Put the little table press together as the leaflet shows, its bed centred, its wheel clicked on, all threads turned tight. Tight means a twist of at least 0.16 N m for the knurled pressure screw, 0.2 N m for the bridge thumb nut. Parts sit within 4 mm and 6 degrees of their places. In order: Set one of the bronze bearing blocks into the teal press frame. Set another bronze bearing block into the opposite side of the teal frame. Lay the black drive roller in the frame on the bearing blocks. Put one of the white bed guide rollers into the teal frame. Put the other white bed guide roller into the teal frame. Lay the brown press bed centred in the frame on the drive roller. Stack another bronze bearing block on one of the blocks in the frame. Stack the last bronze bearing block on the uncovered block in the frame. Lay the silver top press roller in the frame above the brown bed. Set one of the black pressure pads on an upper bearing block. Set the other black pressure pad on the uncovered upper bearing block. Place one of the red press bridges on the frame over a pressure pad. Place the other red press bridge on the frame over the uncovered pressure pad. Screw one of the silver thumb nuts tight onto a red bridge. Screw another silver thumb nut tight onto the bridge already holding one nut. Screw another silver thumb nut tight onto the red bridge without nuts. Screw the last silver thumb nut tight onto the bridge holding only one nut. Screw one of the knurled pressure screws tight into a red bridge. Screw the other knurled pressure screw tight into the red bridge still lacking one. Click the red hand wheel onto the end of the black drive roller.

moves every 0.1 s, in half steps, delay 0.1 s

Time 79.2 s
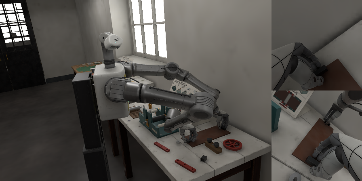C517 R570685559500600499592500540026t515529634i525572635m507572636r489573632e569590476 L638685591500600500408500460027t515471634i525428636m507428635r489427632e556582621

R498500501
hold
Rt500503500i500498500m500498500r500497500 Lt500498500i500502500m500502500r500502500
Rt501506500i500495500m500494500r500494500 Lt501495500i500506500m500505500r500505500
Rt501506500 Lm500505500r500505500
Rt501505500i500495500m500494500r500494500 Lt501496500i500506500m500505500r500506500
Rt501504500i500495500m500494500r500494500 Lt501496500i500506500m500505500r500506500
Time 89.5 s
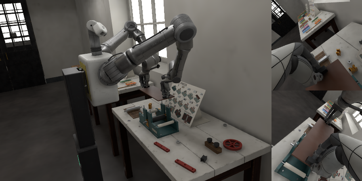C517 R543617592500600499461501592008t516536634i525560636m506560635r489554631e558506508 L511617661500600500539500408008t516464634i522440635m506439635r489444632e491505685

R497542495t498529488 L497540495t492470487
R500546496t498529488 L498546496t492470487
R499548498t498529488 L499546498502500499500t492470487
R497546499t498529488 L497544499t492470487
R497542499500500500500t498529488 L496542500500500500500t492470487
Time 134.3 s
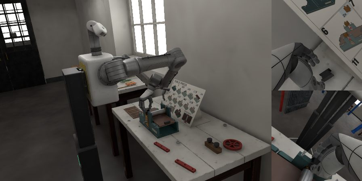C517 R509649616500600499410500456016t516534634i524567635m507566635r489566631e558552566 L561674728500600500401500488054t513484634i525414635m506414635r489413632e468570713

Rt500527490
Rt500527490
Rt500527490
R498502496t500527490
R498506496t500527490
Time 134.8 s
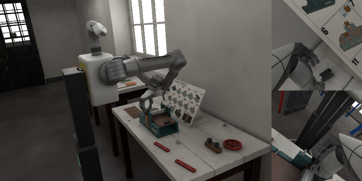C517 R509649616500600499410499456016t516534634i524567635m507567635r489566631e558552566 L561674728500600500401500488054t513484634i525414635m506414635r489413632e468570713

R498510496t500527490
R499510498t500527490
R497510499t500527490
R497510499500498500500t500527490
Rt500527490
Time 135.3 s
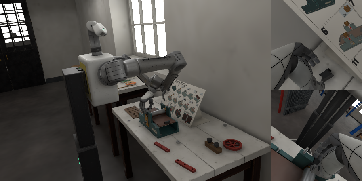C517 R509652616500600498410499456016t516534634i524566635m507566635r489566631e557555567 L561674728500600500401500488054t513484634i525414635m506414635r489413632e468570713

R498500496t500527490
Rt500527490
Rt500527490i499485495m499494498
Rt499524491i499486495 Lm500501500r500501500
Rt499511497i499494498m500497499r500499500 L500506491t501496500i500504500m500504500r500504500
Rt500499500i499500500m501500500r500501500 L503518483500498500500t501493500i500508500m500508500r500508500
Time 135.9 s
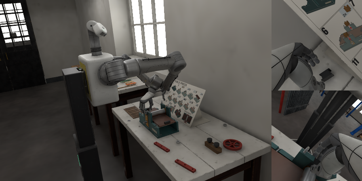C517 R509653616500600498410499455017t516533634i525567635m506566635r489566631e557555567 L561676727500600500401500488050t513482634i525416635m506417635r489415632e468571713

R499500498500502500500i499501500m501501500 L504528480t502490500i500510500m500510500r500510500
Rm500501500r500501500 L503534483t502490500i500511500m500511500r500511500
Rt500500499i500501500m500501500r500501500 L499532489t501491500i500511500m500511500r500511500
Rt500499500i500502500m500502500r500502500 L499528494t501491501i500511500m500511500r500511500
R498488496t499495500i500506500m500506500r500506500 L498518496t501491501i500505500m500505500r500506500
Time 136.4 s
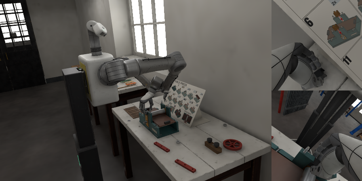C517 R509653616500600498410499456021t515531634i525569636m507569635r489568631e557555567 L562684725500600500401500487022t515470634i525432636m506432636r489431632e470579710

R498476496t499492501i500509500m500509500r500510500 Lt501492500i500505500m500502500r500506500
R498468496t499493500 Lt500494498i500504499m500502499r500506499
R498466496i500504500 Lt501484494i499511496m500506497r500504499
R499476498t500499500r500502500 Lt503474489i498516493m500509496r500505498
Lt503472489i498515494
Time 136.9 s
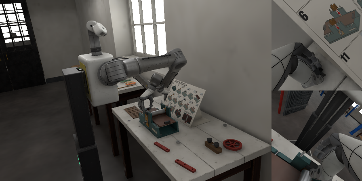C517 R509646616500600498410499456038t514524634i524578636m507577635r489578631e558550566 L562685725500600500401500487017t516468634i525435635m507435635r489435632e470580709

Lt503471489i498516494m499509497
Lt503472489
Lt503472489
Lt503471489m500508497
L497496499t503472489
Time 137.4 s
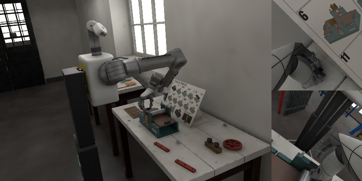C517 R509646616500600498410499456038t514524634i524578636m507578635r489578631e558550566 L562685725500600500401500487016t516468634i526435635m506435635r489435632e470580709

Lt503471489
Lt503471489
Lt503472490
Lt503472489
Lt503471489
R500498491t500498500i500502500m500502500r500502500 L497490497t503471489
R505498473502498499500t499495500i500505500m500505500r500505500 L496470500t503471489
R514502449t499492500i500508500m500509500r500508500 L482452504500508500500t503471489
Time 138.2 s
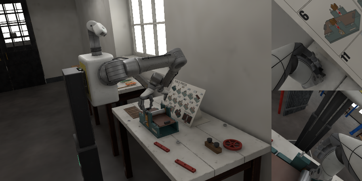C517 R509646615500600498410499456040t514523634i524579636m507579635r489579631e559550564 L562684725500600500401500487016t516468634i526435635m507435635r489435632e469578710

R524510418500496500500t499492500i500507500r500507500 L448442515501528502500t503471489e448478531
R533520399500494500500t499495500r500505500 L421440519501550502500t503471489e422486536
R534526392500494500500 L413438503500566504500t503472489e430482530
R536530388498494501500 L427432472500580504500t503471489e452472520
R543530388498494501500 L449428442500584504500t503471489e485462511
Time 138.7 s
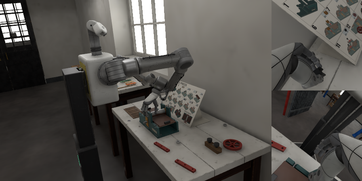C517 R517651591500600500412500452056t513515634i525587636m507587635r489588631e566549545 L546669727499600501404498528016t516468634i526435635m507435635r489435632e452569719

R544532387500494500500 L470426417500584504500t503471489
R544530387500494500500 L485428401503582505500t503472489
R543530388498494501500e508502421 L495432394503578505500t503471489
R542530390498494501500e504502423 L501436389503576505500t503471489
R543530392499494498500e500516410 L505440387502574504500t503471489
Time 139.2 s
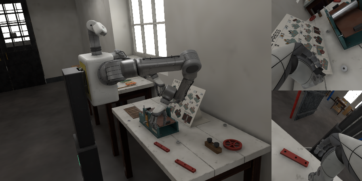C517 R529660561499600500415499447056t513514634i525587636m507587635r489588631e569549521 L541650703498600506449494586016t516467634i526435635m507435635r489435632e458556719

R544530389499494498500e494522401 L511444385502572504500t503471489
R544528389500494500500e489520404 L513448381502570504500t503471489
R544528389499494498500 L512454380503572503500t503471489
R541528388499494498500e480512419 L512460378503574501500t503471489
R539526389499494498500e476514421 L511466376503578501500t503471489r500505498
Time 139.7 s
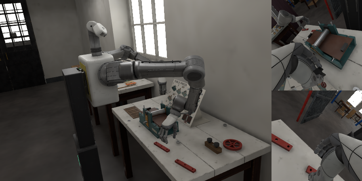C517 R541668531500600500418500442056t513514634i525587636m507587635r489588631e565553494 L544637673502600509515490598016t516467634i526435635m507435635r489435632e477549710

R539526394499494498500e471518419 L506478376504580500500t503471489
R534524407499494498500 L500492381504580498500t503471489i497516494
R526518422 L492504393504580498500t503471489
R519516445499498498500 L482522414502576499500t503471489
R511514462499498498500 L475538437501562497500t503471489
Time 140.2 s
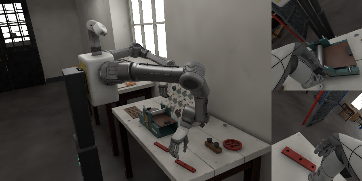C517 R551675506499600501421500439056t513514634i525587636m507587635r489588631e559555478 L545635641510599508578487561016t516467634i525435635m507435635r489436631e499548691

R503506483 L480544467499538498500t503471489
L487538491500516500500t503471489
L491520500t503471489
Lt503471489
Lt503471489
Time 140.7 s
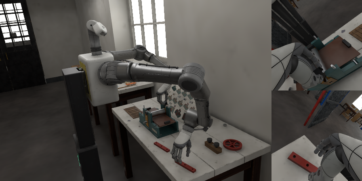C517 R552676502500600500421500438056t513514634i525587636m507587635r489588631e558556477 L542644635513599506591486540016t516467634i525435635m507435635r488436631e503552687

Lt503471489
Lt503471489
Lt503471489
R497496503 L498500505t503471489
R496496506 L496500506t503471489
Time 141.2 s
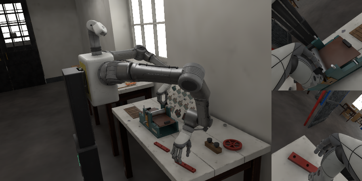C517 R552676502500600500421500438056t513514634i525587636m507587635r489588631e559556477 L542644635513599506590486540016t516467634i525435635m507435635r488436631e503552687

Lt503471489
Lt503471489
Lt503471489
Lt503471489
L498500501500504500500t503471489
L497504499498508501500t503471489
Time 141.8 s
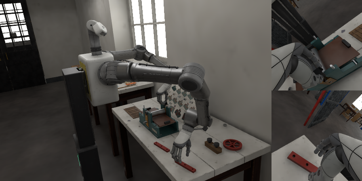C517 R552676503500600500421500438056t513514634i525587636m507587635r489588631e559556477 L542644635513599506591486540016t516467634i525435635m507435635r488436631e503552687

L497508499498508501500t503471489
L497508499t503471489
L498506501t503471489
Lt503471489
L501500502t503471489
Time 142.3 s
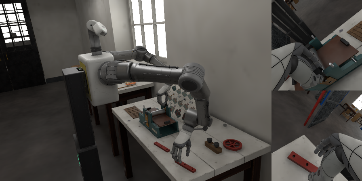C517 R552676503500600500421500438056t513514634i525587636m507587635r489588631e559556477 L542646635512599505592487536016t516467634i525435635m507435635r488436631e504554686

Lt503471489
L501500502497500503500t503471489
L502502504495500509500t503471489
L502506504493500514500t503471489
L503510503494500516500t503471489
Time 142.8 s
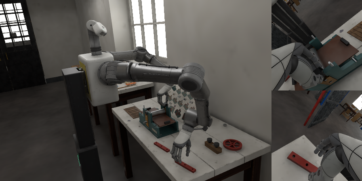C517 R552676503500600500421500438056t513514634i525587636m507587635r489588631e559556477 L543647635507600502593492536016t516467634i525435635m507435635r488435631e505557684

L501510502495500513500t503471489
Lt503471489
Lt503471489
Lt503471489
Lt503471489
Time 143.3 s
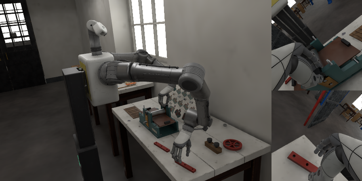C517 R552676503500600500421500438056t513514634i525587636m507587635r489588631e559556477 L543649635499600499593501537016t516467634i525435635m507435635r488435631e506560682

L498500501t503471489
L498506501t503471489
L496510502t503471489
L496510502t503471489
L498510501t503471489
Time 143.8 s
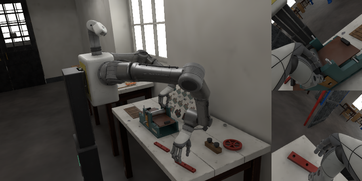C517 R552676503500600500421500438056t513514634i525587636m507587635r489588631e559556477 L543651635500600499593501537016t516467634i525435635m507435635r488435631e506562681

L498510501t503471489
L496508502t503471489
Lt503471489
Lt503471489
Lt503471489r501504498
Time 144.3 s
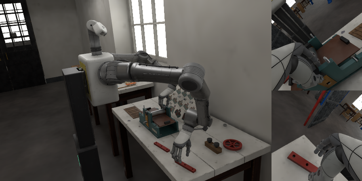C517 R552676503500600500421500438056t513514634i525587636m507587635r489588631e559556477 L543653635500600499593501537016t516467634i525435635m507435635r489435631e506563681

Lt503471489
R499504498t501505500i500497500m500496500r500496500 L498498501t501485496i498508498m500504499r500502499
R503518492t501508500i500493500m500493500r500493500 Lt500501500i500501500m500501500r499500500
R504528489t502511500i500490500m500490500r500490500 Li500499500m500499500r499500500
R505532491498498501500t502511500i500489500m500489500r500489500 Lr500499500
R502530495t502511500i500489500m500489500r500489500 Lt500500499i500499500m500499500r500499500
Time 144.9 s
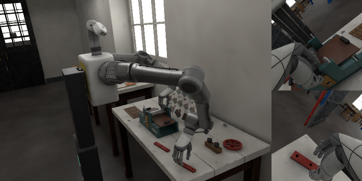C517 R553682501499600500422499438035t514525634i525577636m507577636r489578632e559560478 L543653635500600499593501537020t515470634i525433636m507433636r488434631e506563681

R499528498t502510500i500489500m500489500r500489500 Lm500499500r500498500
R498520501t501509500i500494500m500494500r500494500 L496492502t499504500i500495500m500495500r500495500
Rt500498500i500494500m500494500r500494500 L496478502t499507500i500490499m500489499r500490500
Rt501509497i500494498m499497498r500498499 L496468500i500490499r500490500
Rt502520493i499488496m499494497r500496499 L497466499i500494500m500494500r500493500
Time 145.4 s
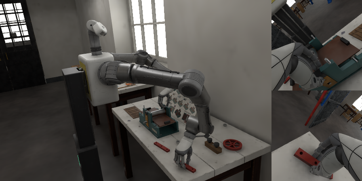C517 R553686500500600500422499438021t515530635i525567636m507567636r489567632e559564479 L543649635500600499593500537035t514475634i525424635m507424635r488425631e506561682

Rt503530489i498485494m499493496r500496499 L498474501
Rt503529489r500497499
Rt503529489i498485494m500492497r500496499
Rt503529489
Rt503528490i498484494
Rt503528490
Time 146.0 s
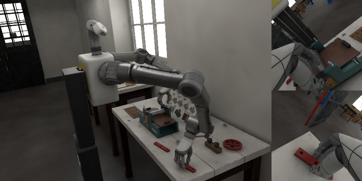C517 R553686500500600500422499438018t516532634i525567635m507567635r489567631e559564479 L543646635500600499593501537038t514477634i525422635m507422635r488422631e505559683

Rt503528490
Rt503528489 L496498500
Rt503528489
Rt503528490
Rt503528490
Rt503528490
R498496501t503528490 L496496502
R498478501t502528490 L494478505
R497454503t503528489 L485462516500496500500
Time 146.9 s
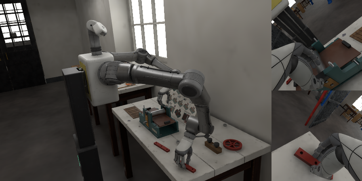C517 R553685500499600500422499438018t516532634i525567635m507567635r489567632e559563479 L543644635500600499593501536038t514477634i525422635m507422635r488422631e505557683

R492422515500502500500t502528490r500495498 L466462551500484500500e462468551
R484400532t502528490 L449474585498472501500e436472576
R473402561500504500500t502528490 L447490608498466501500
R464420585500506500500t502528489r500496499e514460531 L453504617498464501500
R461440597498506501500t502528489 L467512619500462500500
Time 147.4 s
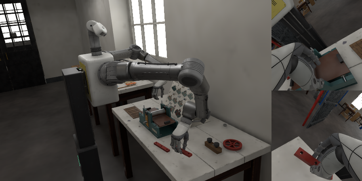C517 R548663513500600500420500440018t516532634i525567635m507567635r489566631e559548478 L532639658500600498581501559038t514477634i525422635m507422635r488422631e487551703

R460454604498508501500t502528489 L477516617500464500500
R457462608501508502500t502528490 L484522604500468500500
R456466609501508502500t502528490 L491528586500474500500
R456466609500508500500t502528490e524504581 L494534554502484499500
R456466609502508499500t502528490e521500587 L497536526502492499500
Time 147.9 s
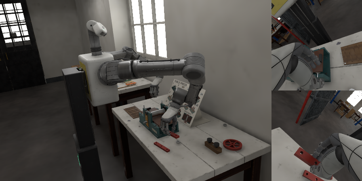C517 R537652542500600499416499446018t516532634i525567635m507567635r489567632e566548497 L529646683500600498562501578038t514477634i525422635m507422635r488422631e474556711

R456466609503506501500t502528490r500495498e517500589 L499524507
R455466607501506502500t502528490
R456462609503508501500t502528490
R455462607503508501500t502528489r500496499 L497498497
R457462608503508501500t502528489
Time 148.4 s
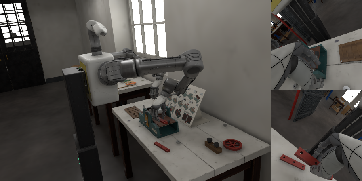C517 R526643572500600499413499451018t516532634i525567635m507567635r489566631e569547522 L529650684500600498561501579038t514477634i525422635m507422635r488422631e474558711

R457462608503508501500t502528489
R457462606502506499500t502528490
R457462606502506499500t502528490
R457466606503508501500t502528490e479498589
R460474600503508501500t502528490r500495498e474498587
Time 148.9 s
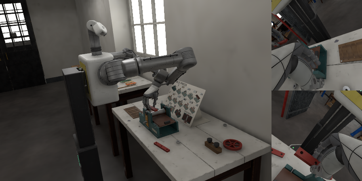C517 R514633601500600499410499457018t516532634i525567635m507567635r489567632e565546547 L529650685500600498561501579038t514477634i525422635m507422635r488422631e474558711

R463490588503506501500t502528490e475510575
R469508572503504501500t502528490
R484528541t502528490r500496499
R495536513502502499500t502528490
R500524500t502528490
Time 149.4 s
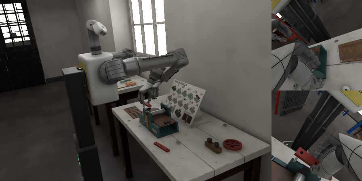C517 R508638617500600499408499460018t516532634i525567635m507567635r488566631e560551562 L529650685500600498561501579038t514477634i525422635m507422635r488422631e475558711

R500508496t502528490
Rt502528490
Rt502528490
Rt502528490
Rt502528490
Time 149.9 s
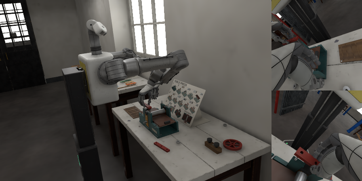C517 R508639617500600499408499460018t516532634i525567635m507567635r488566631e560552562 L528650685501600498561501579038t514477634i525422635m507422635r488422631e474557711

Rt502528490 L500498496
R499498494t502528490
Rt502528490 L500496496
Rt501528490
Rt501528490
Rt501528490
